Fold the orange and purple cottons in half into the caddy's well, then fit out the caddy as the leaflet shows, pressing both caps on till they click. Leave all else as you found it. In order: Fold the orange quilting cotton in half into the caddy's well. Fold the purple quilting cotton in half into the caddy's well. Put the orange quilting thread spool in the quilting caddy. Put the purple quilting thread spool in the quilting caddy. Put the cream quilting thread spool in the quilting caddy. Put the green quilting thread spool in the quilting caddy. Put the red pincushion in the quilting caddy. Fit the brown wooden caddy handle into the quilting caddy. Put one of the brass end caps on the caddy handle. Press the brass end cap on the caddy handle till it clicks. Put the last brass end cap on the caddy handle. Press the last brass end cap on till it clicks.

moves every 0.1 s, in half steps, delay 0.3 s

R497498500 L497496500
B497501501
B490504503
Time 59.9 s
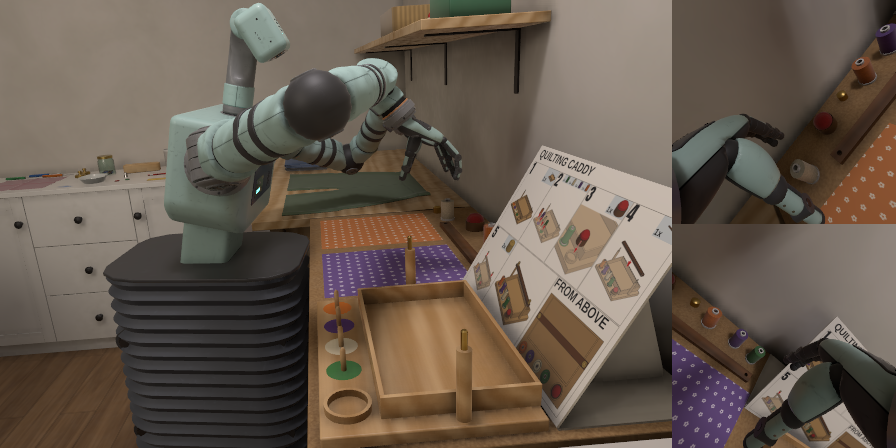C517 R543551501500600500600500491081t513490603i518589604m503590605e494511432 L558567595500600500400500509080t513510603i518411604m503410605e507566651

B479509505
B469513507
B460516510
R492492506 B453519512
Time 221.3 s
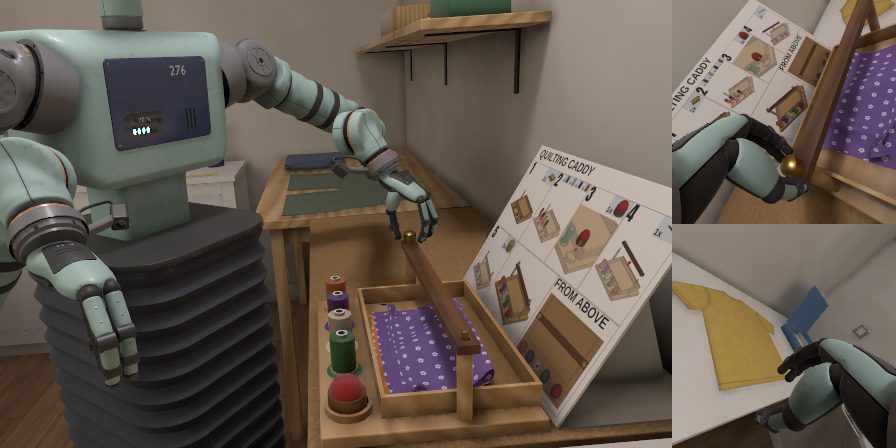C517 R451556352516597480562474426045t513510605i518568605m503568605e377568397 L530571471500600498411500546028t513482605i517440606m504440605e514533558

Lt500501500m500505500
Lm500505500
Lt500496499i500504499m500501499
Lt500491498i500507499m500502499
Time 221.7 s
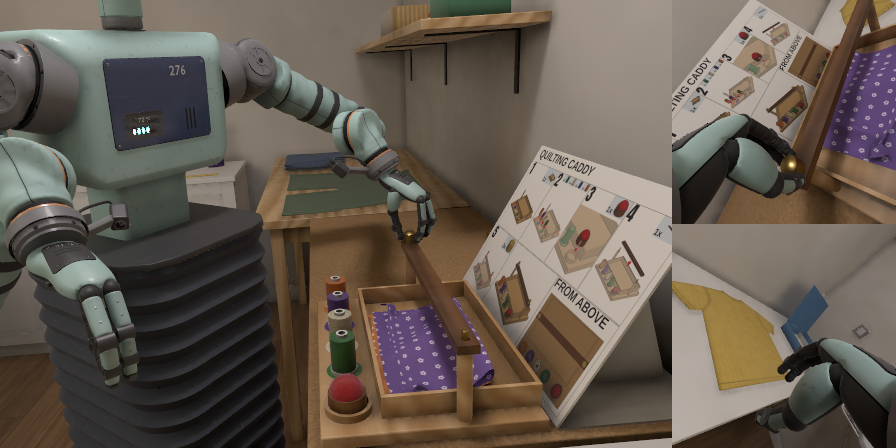C517 R451557352516597480562474426045t513510605i518568605m503568605e377568397 L530571471500600498411500546017t513476605i518446606m504447605e514533558

Lt501487497i500509498m500503498
Lt501489497
L498494501
hold
L498492501t501489497
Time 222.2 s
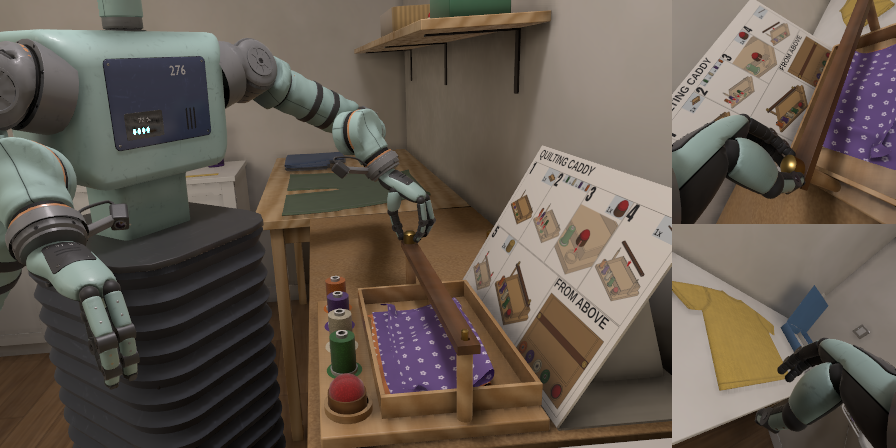C517 R451556352516597480562474426045t513510605i518568605m503568605e377568397 L530571471500600498411500546015t513475604i518447606m503448605e514533558

Lt501488496i499509497
Lt501487496m500504498
hold
Li499510497
hold
Lt500494499i500505499m500502500
Lt500499500i501500500m500500501
Lt500501500i500499500m500499500
Lt500501500i500498500m500498500
Lt500502499i499498499m500497499
Lt500502500i500497500
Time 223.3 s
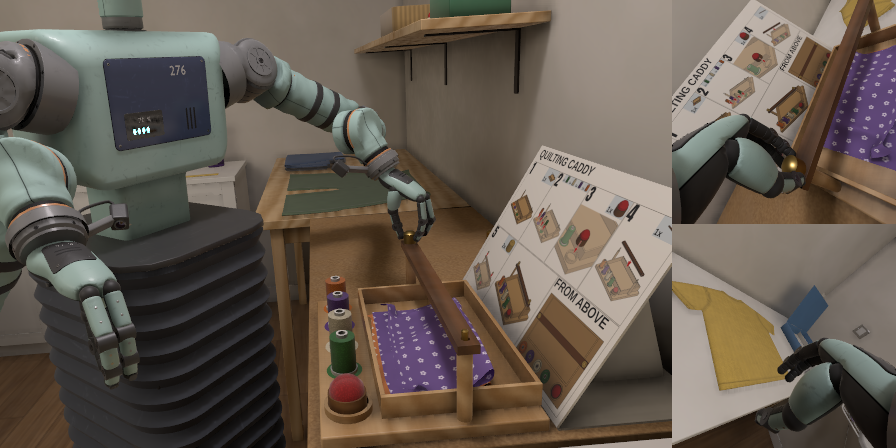C517 R451556352516597480562474426045t513510605i518568605m503568605e377568397 L530571471500600498411501546016t513476605i519446606m503448606e514532558

Lt500503500i500497500m500497500
Lt500502500m500497500
Lt500501500
hold
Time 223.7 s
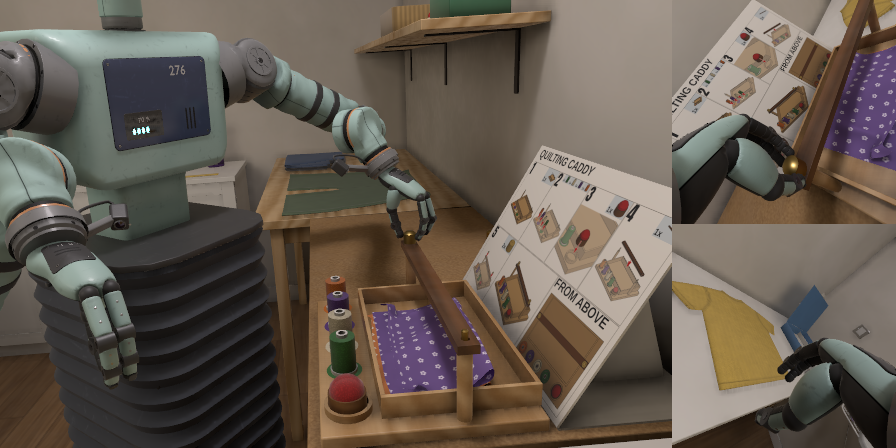C517 R451557352516597480562474426045t513510605i518568605m503568605e377568397 L530570471500600498411501546022t513479605i518443606m503445605e514532558

L498488501t500502500i500498500m500496500
L498470501
L509472516500496500500t500502500
L527492542500488500500
L540512565500484500500t500501500
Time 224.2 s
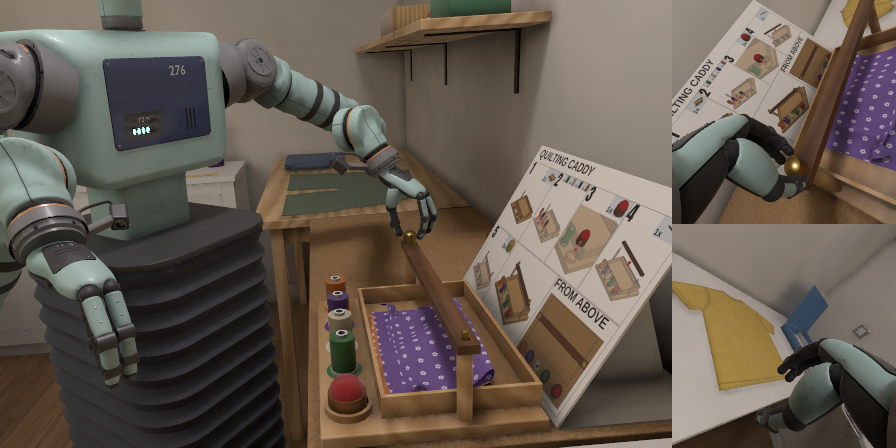C517 R451556352516597480562474426045t513510605i518568605m503568605e377568397 L530568471500600498411501546028t513481605i518440606m503440605e515531558

L551520579500482500500
L555524586502480499500
L555526586502480499500
L555526586502482499500t500501500i500499499
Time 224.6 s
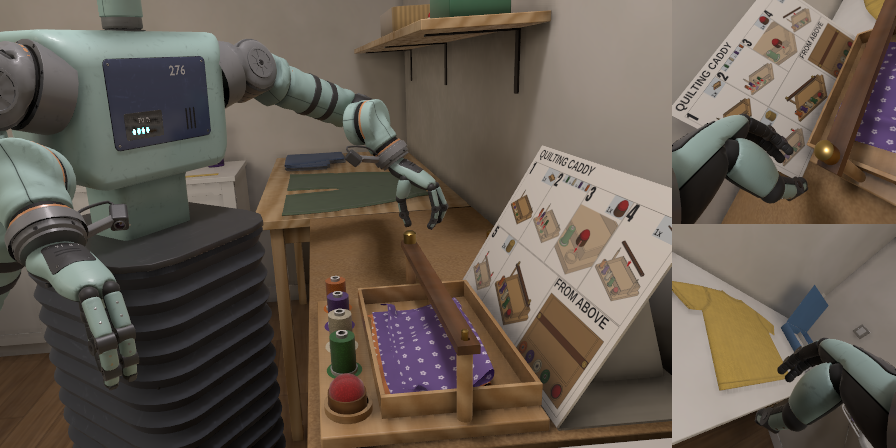C517 R451557352516597480562474426045t513510605i518568605m503568605e377568397 L539569484499600498407500536029t513482604i518440606m503439605e511523568

L555524586502484499500
L555524586502484499500
L555524586502486499500
L555522586502486499500m501499500
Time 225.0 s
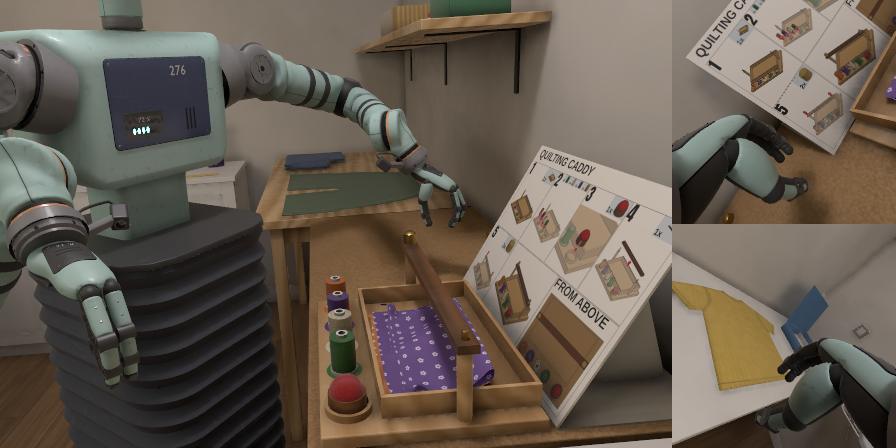C517 R451557352516597480562474426045t513510605i518568605m503568605e377568397 L550575500500600499403500524030t513482604i518439605m503439605e506517576

L555522586502488499500
L555522586502488499500e496484505
L555520586502490499500e498486504
L555520586502490499500e500498500
